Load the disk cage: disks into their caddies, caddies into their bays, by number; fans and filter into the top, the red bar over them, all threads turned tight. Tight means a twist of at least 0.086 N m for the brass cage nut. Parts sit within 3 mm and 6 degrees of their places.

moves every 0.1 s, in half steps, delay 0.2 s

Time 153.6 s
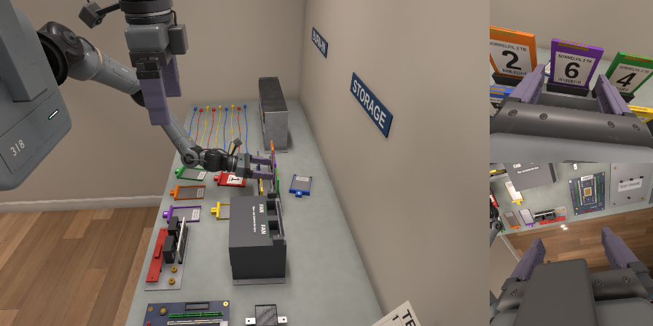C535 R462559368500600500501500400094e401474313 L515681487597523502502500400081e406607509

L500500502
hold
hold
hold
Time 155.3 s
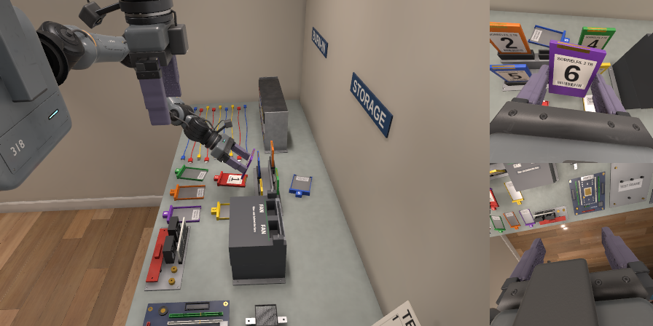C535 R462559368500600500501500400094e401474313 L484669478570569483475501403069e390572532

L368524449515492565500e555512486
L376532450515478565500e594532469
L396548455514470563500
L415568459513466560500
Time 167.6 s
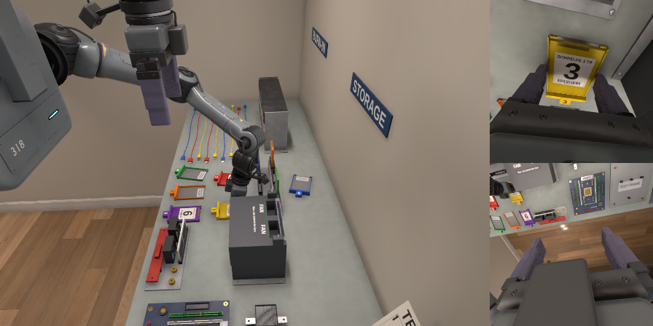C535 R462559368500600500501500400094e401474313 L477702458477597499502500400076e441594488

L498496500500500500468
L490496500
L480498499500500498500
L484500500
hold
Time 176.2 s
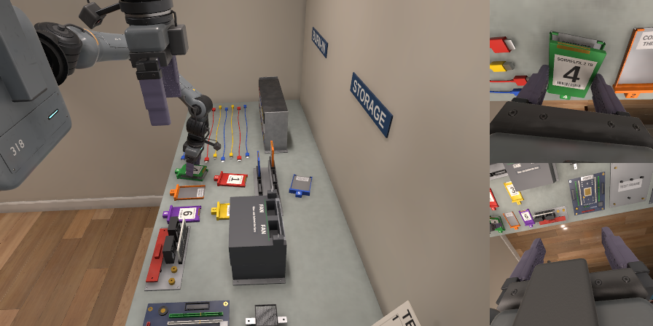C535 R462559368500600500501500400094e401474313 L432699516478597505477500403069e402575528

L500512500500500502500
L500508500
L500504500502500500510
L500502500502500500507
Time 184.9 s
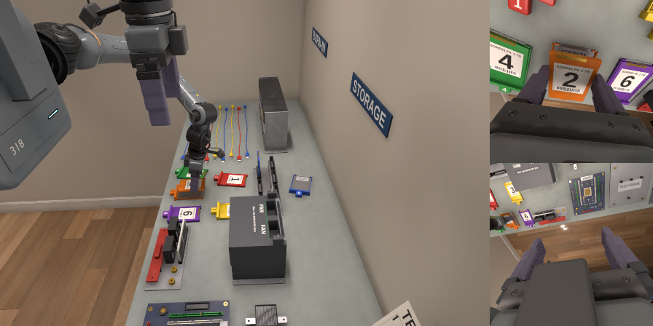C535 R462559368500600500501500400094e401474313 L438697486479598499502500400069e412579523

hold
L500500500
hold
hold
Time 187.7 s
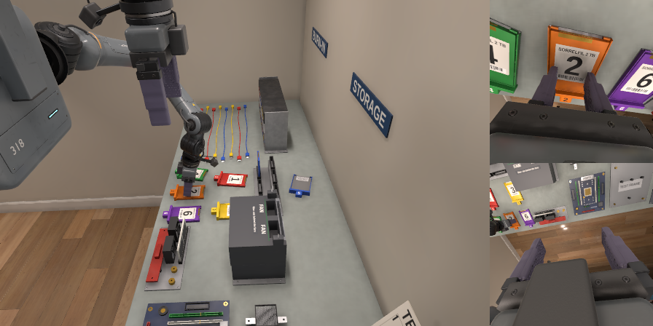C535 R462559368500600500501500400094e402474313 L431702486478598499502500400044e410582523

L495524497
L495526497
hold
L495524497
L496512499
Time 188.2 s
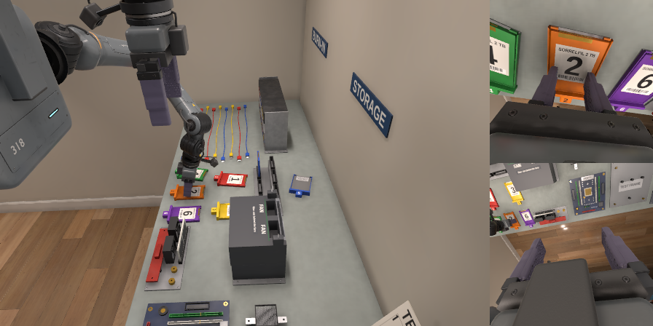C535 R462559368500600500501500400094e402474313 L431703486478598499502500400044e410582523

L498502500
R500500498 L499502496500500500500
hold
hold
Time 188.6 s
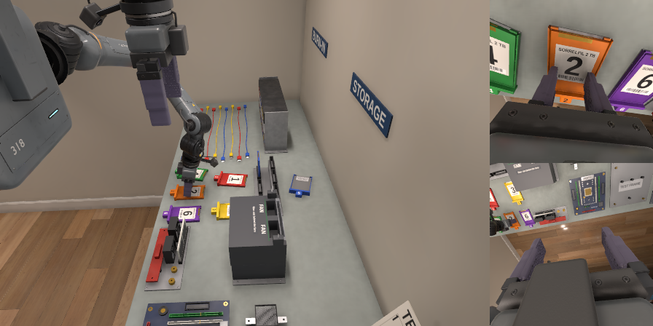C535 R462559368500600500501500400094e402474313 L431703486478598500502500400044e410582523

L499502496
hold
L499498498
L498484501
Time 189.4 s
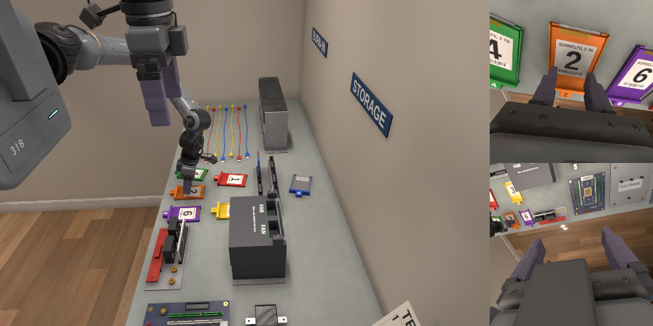C535 R462559368500600500501500400094e402474313 L433698486481598499502500400044e408579525

L581498529501502443500
L595500535500500432500
L602496538500498428500e437500516
L605492541501498426500e447520506
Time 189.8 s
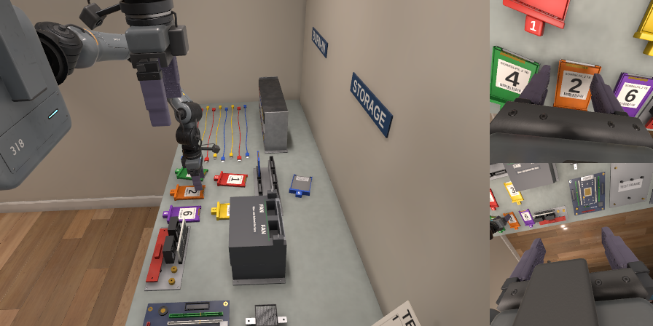C535 R462559368500600500501500400094e402474313 L449697491520598500501500400079e397574530

L603490543501500424500e460538497
L603486543504500423500e477562484
L603484545504498421500e495584468
R500500500 L597484541501500424500
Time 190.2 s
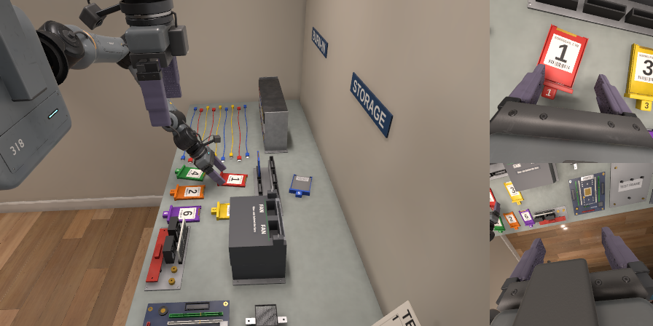C535 R462559368500600500501500400094e402474313 L472695500568574501502499400081e389582529

L581484533503500435500
L560488524502500447500
L541492516501500461500
L526494510502500476500
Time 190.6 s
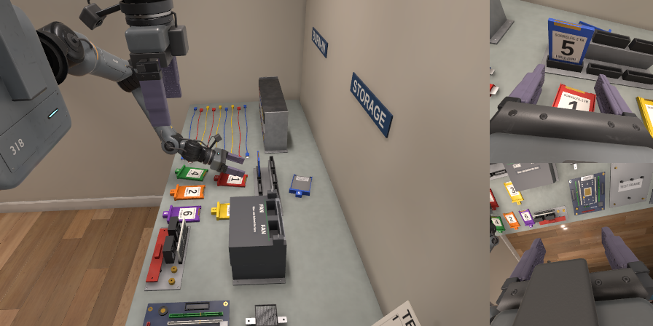C535 R462559368500600500501500400094e402474313 L490691508594534502502500400081e392602519

L513498505501500488500
hold
L500500500
hold
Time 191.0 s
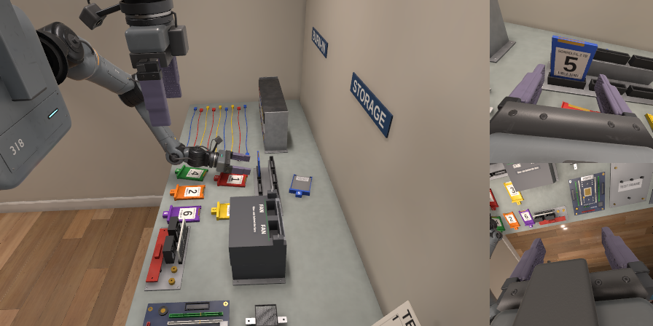C535 R462559368500600500501500400094e402474313 L493691509597523501501500400081e393608513

hold
hold
L514504501
L528506503
L536508502
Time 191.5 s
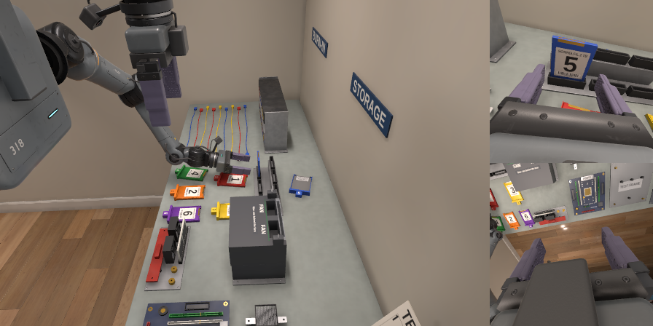C535 R462559368500600500501500400094e402474313 L494691509597523501502500400081e394609513

L534508502
L524506502
L510504502500498500477
hold
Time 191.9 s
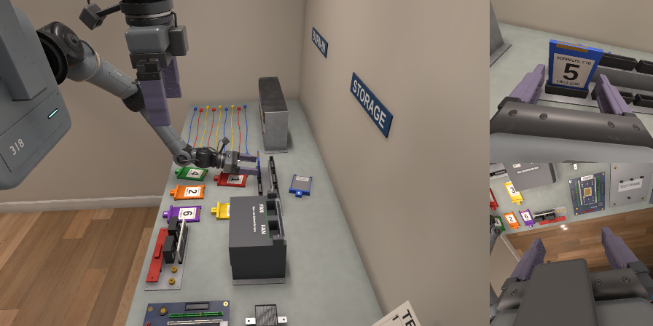C535 R462559368500600500501500400094e402474313 L501692510597523501502500400081e397611509

hold
hold
hold
hold
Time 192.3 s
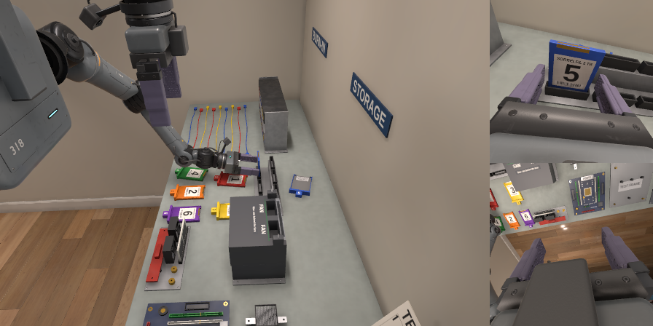C535 R462559368500600500501500400094e402474313 L501692510597523502502500400072e397612509

L500496500
L500482500
L500468500
L495456503497500503500
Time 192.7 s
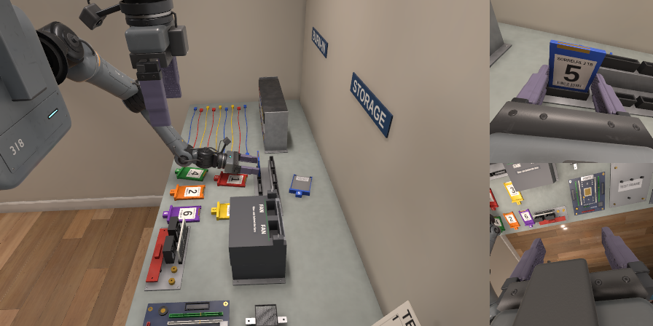C535 R462559368500600500501500400094e402474313 L501691510597523502503500400069e397610510

L485450505490500508500
L462450514478498515500
L444448520465494525500
L429444524457490533500
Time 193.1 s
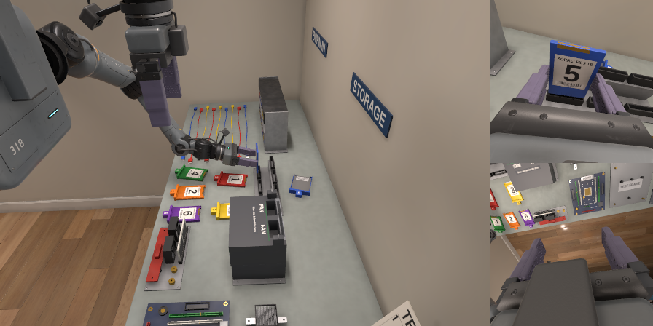C535 R462559368500600500501500400094e402474313 L497681511596529501504491400069e392597521

L422440525454486537500
L427446522459486534500
L438454518466486529500
L454466514475488521500
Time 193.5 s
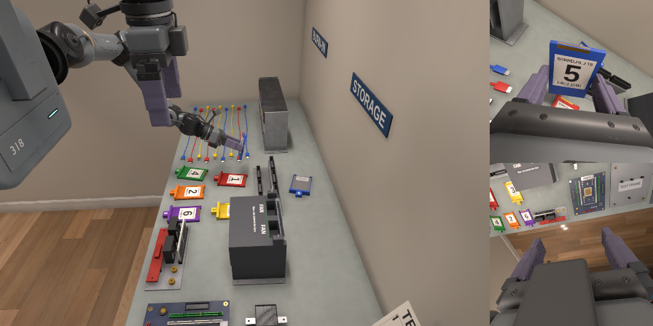C535 R462559368500600500501500400094e402474313 L481668517585552497519464409069e382570533

L469478509482492514500
L483488504490496508500
L495494503497498503500
hold
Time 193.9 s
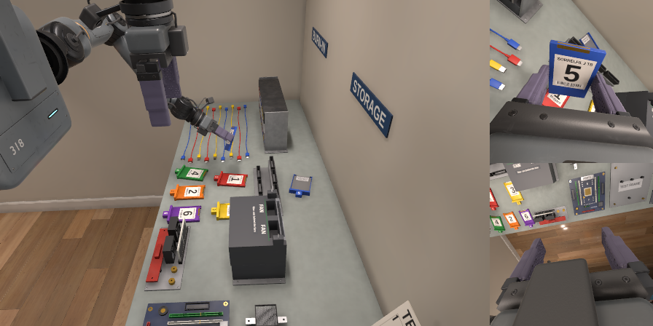C535 R462559368500600500501500400094e402474313 L474663519579562495530455416069e377558535

hold
hold
B503500496
B511501483
B522502466
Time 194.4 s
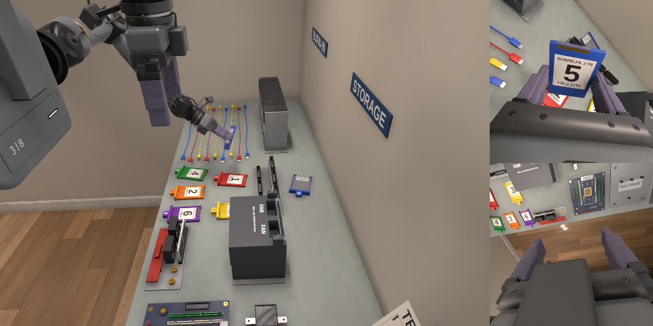C535 R462559368500600500501500400094e402474313 L474663519578562495530455416069e378558535

B532503451
B539503440
B543503435
B542502436
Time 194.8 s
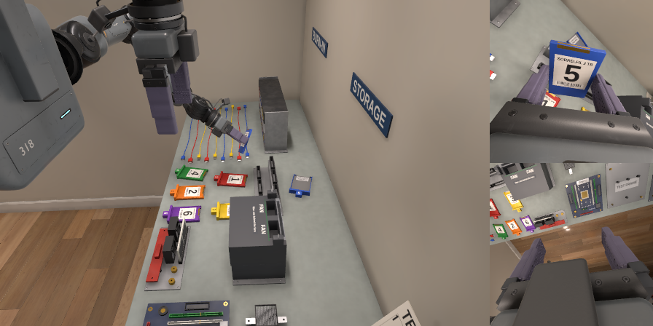C535 R470560358500600500490500401094e404474310 L499663507577562486520455413069e411558533

B538502442
B530502454
B520502469
B509501486
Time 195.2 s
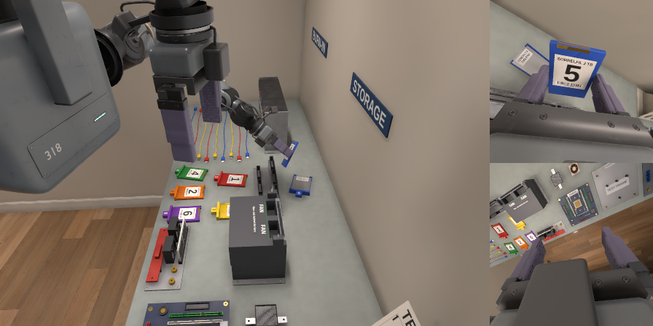C535 R480559340500600500472500404094e406474305 L536663480573562472504455411069e452558524

hold
hold
hold
hold
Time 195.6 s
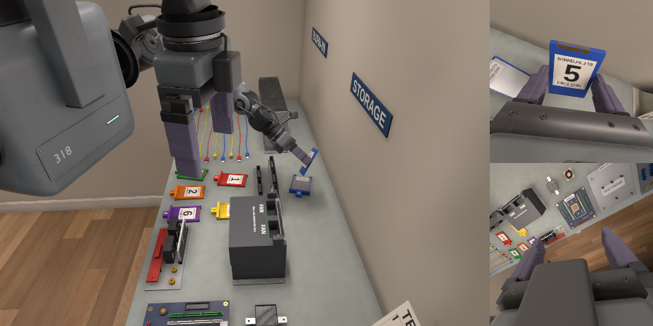C535 R482559336500600500468500405094e406474304 L543663474572562469500455411069e458558522

hold
L500506504497496506500
L501516510492492517500
L502528516485484530500
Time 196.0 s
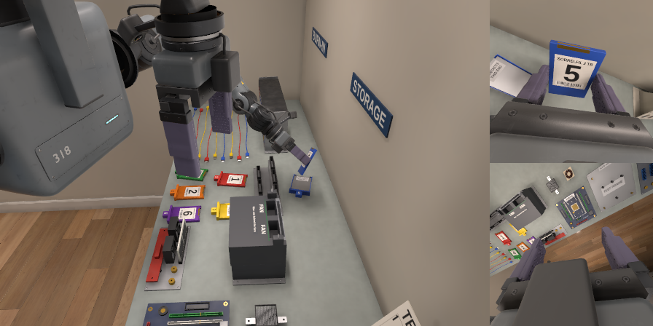C535 R481559336500600500468500405094e406474304 L543663474572562469501455411069e458558522

L503540524481476542500
L502552532478468555500
L502558536479460563500
L500560536481454566500
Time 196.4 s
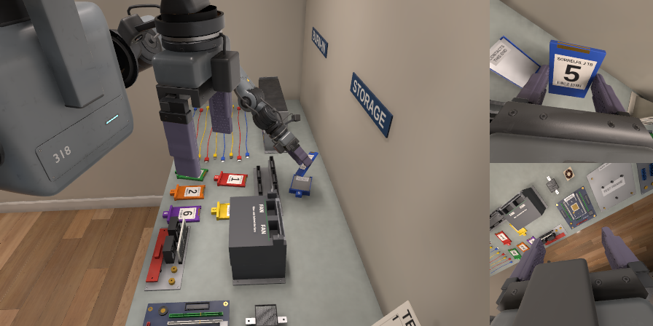C535 R482559336500600500468500405094e406474304 L544670479558576470526448419069e460560521

L500560538487452566500
L498556538493452563500
L498552534497454561500
L499548528500460552500
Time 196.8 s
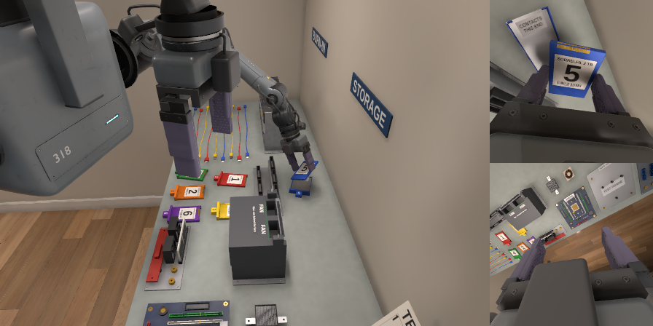C535 R482559336500600500468500405094e406474304 L544684487526593474574464443069e469574514

L498544520503466542500
L498542516505476530500e567540418
L497540510504488518500e552528428
L501526506503494508500
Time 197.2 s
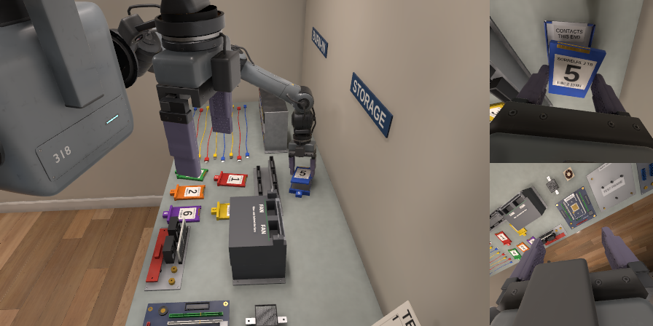C535 R482559336500600500468500405094e406474305 L543694492498597477595494469069e485586496

L500512504
L500504504
hold
hold
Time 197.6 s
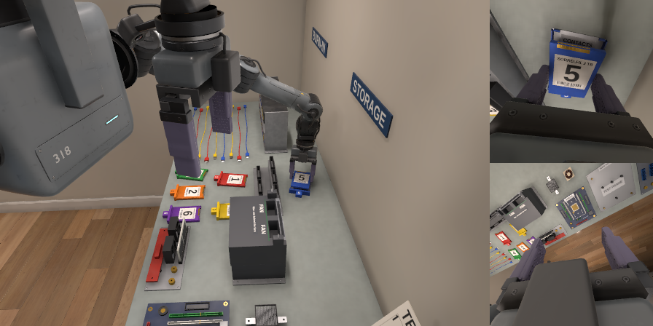C535 R482559336500600500468500405094e406474304 L543699494494597478596500473069e489589490

hold
L500508500
L502514502
L502514500498500500500
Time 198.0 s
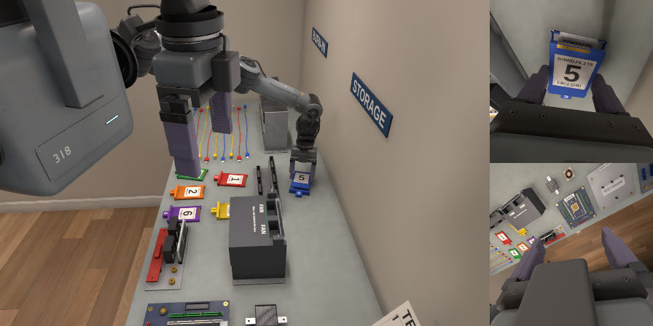C535 R482559336500600500468500405094e406474304 L544699494494597478596500473069e489589489

L502512500
L502508500
L500504500500500500510
L500502502502500500507
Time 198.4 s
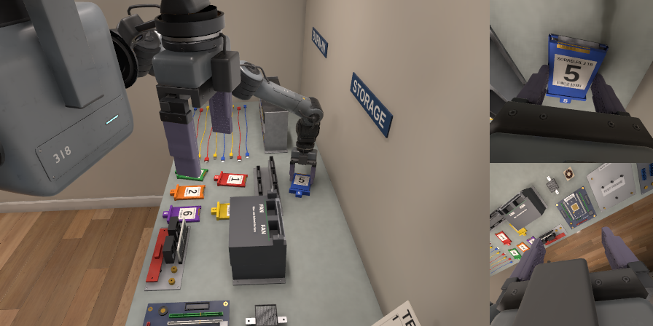C535 R482559336500600500468500405094e406474304 L544702494494597477596500473069e492592483

hold
hold
hold
L500496500
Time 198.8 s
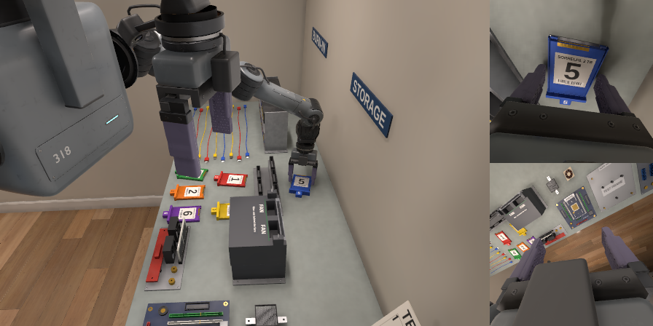C535 R482559336500600500468500405094e406474304 L544702494494597478596500473076e491592484

L500496498500500500468
L497498490
L494500481
L496498486
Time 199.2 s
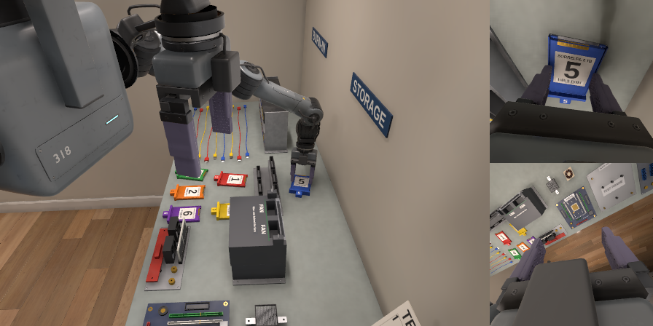C535 R482559336500600500468500405094e406474304 L544702493494597478596500473047e490591486

hold
hold
L500500500
hold
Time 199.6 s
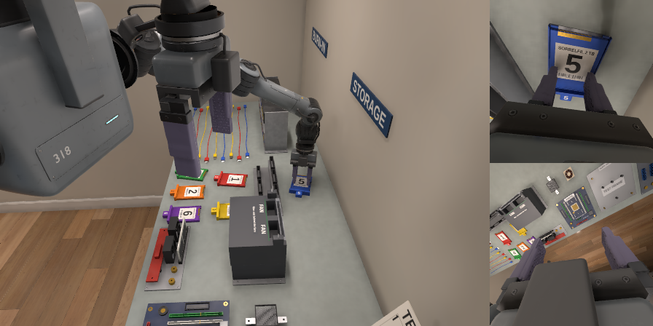C535 R482559336500600500468500405094e406474304 L543701491494597478596500473044e489591488

hold
L500502500
L500506500
L498514498
L496520496
L494524497
L494528497
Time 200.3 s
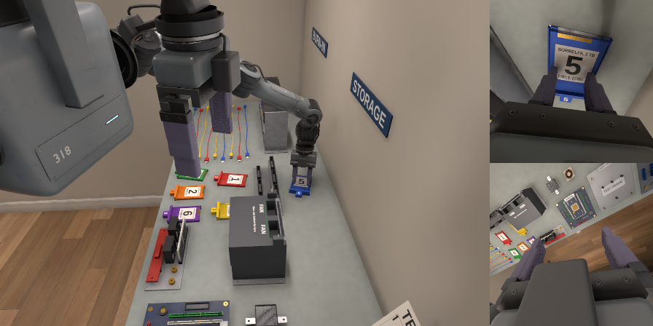C535 R482559336500600500468500405094e406474304 L543702491494597478596500473044e490592487

L492532497
L491534495
hold
L489530493
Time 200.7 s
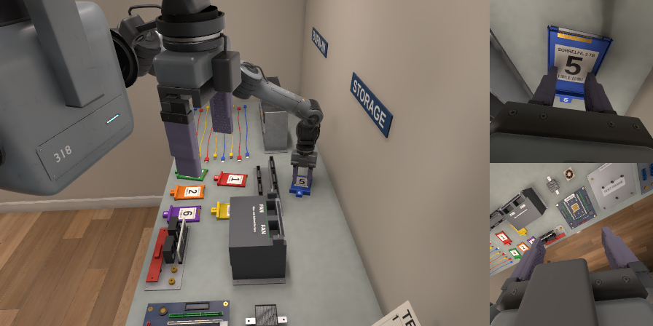C535 R482560336500600500468500405094e406474304 L544703491494597478596500473044e490592485

L491516495
L494504497
L494500497
L496500496
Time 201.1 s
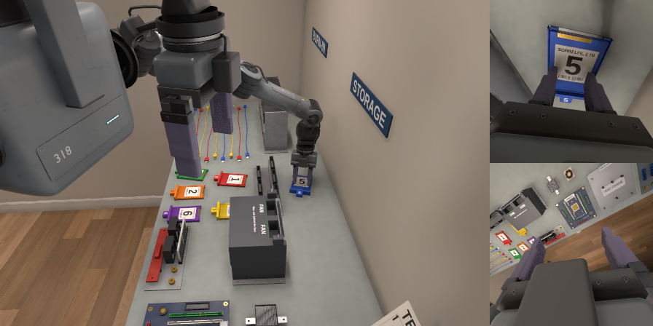C535 R482560336500600500468500405094e406474304 L544703491494597479596500473044e490592487

hold
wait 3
L498502500
hold
hold
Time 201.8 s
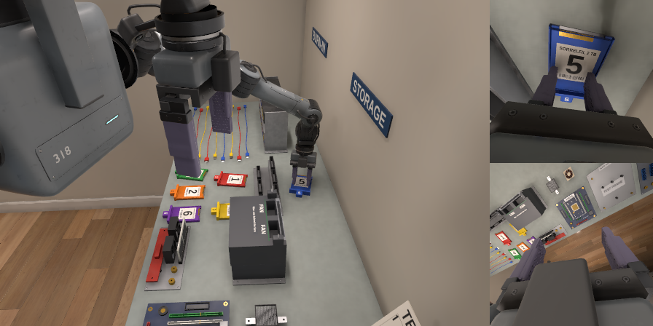C535 R482559336500600500468500405094e406474304 L543703491494597478596500473044e489592487

L498486498
L498468496500502500496
L492456487502510496500
L482454468501522492500
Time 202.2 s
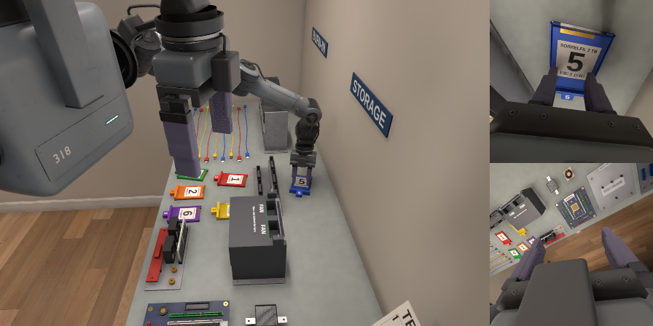C535 R482559336500600500468500405094e406474304 L543699491494597478596500472044e487589492

L470448451501534488500e449462568
L469440435502542484500e450460560
L466442433502544484500
L467448435502540486500
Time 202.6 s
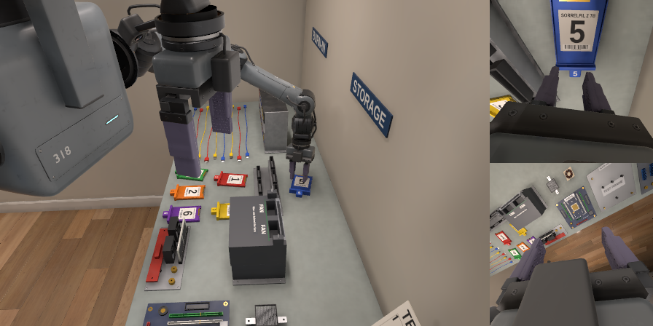C535 R482559336500600500468500405094e406474304 L537688481498598482587492450040e477580506

L472458449501532490500
L482470462501524494500
L490484479500514496500
L497494490500506498500
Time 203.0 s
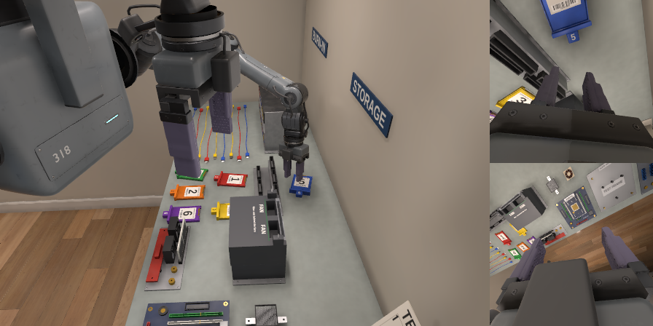C535 R482559336500600500468500405094e406473304 L531678470502599484571487430040e473574511

hold
hold
hold
hold
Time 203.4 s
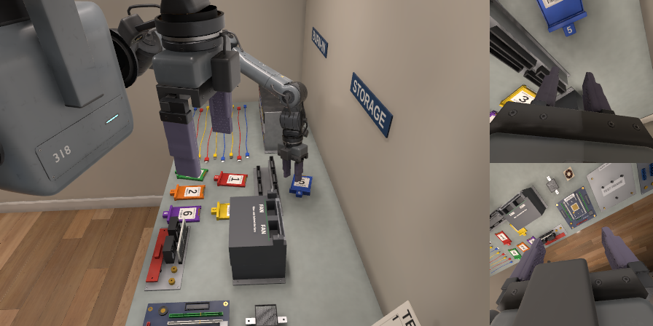C535 R482559336500600500468500405094e406473304 L531677469503599484569486428040e473573512

B496499507
B487497522
B477495539
B470494552
L496500500 B465492561
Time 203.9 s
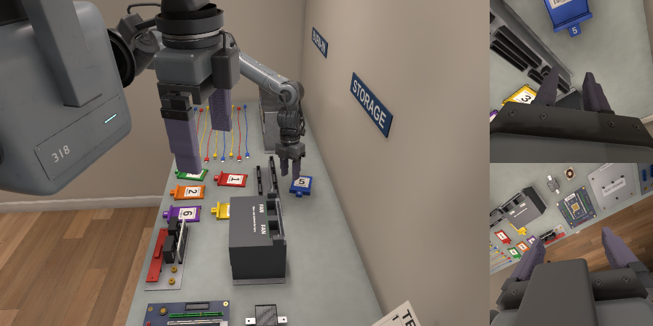C535 R480559340500600500472500404094e406473306 L524677474503599484572486432040e460574517

B462491565
B463491564
B467492557
B474494546
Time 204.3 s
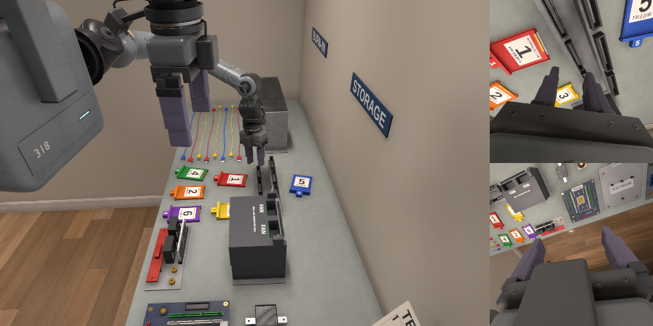C535 R471559357500600500490500400094e405473310 L489677498506599485583486446040e417573527

B483496530
B493499513
hold
hold
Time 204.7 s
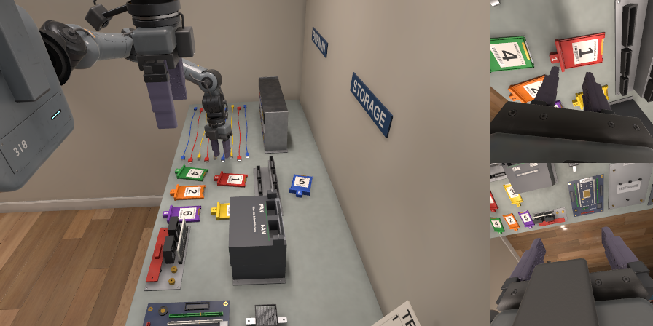C535 R464560367500600500503500400094e405473312 L464677509508599485589486457040e394573529

hold
hold
hold
L499504487502508499500
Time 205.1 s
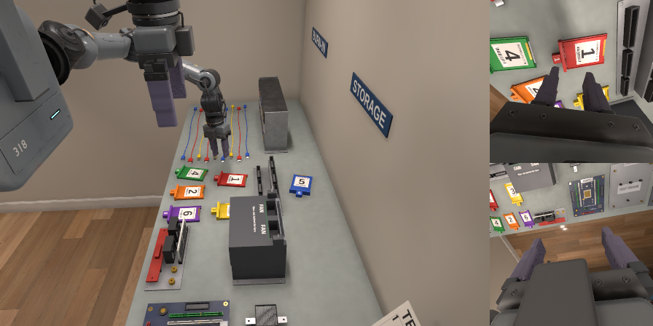C535 R465559367500600500503500400094e405473312 L465677509508599485589486457040e395573529

L497510470503518495500
L492520442508532492500
L489526419513548489500
L487534396515560487500
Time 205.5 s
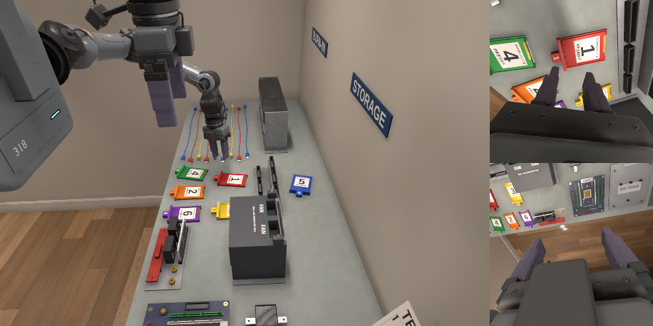C535 R465559367500600500503500400094e405473312 L464679504509599487584485448040e395575529

L485540385518568486500
L486540381520570486500
L486538383520568486500
L488534398519560490500
